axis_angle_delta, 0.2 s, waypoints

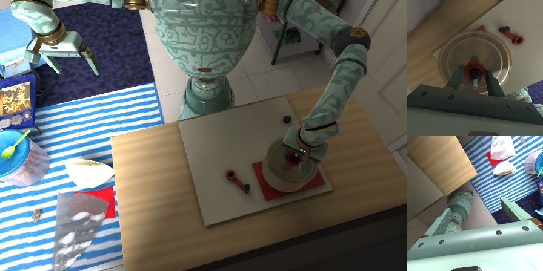R 405 -354 374, 0 0 -100, 0 -100 0, 110. L 575 317 201, 0 -1 -100, -44 -90 1, 48. Base. Camera 888 82 940, -45 -6 -89, -8 100 -3

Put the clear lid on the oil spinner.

right position: 0.0 0.0 0.0
left position: 0.0 0.0 0.0; rotation: -0.41 0.89 -0.19 0.2; gripper: 3.9
base: 0.0 0.0 0.0
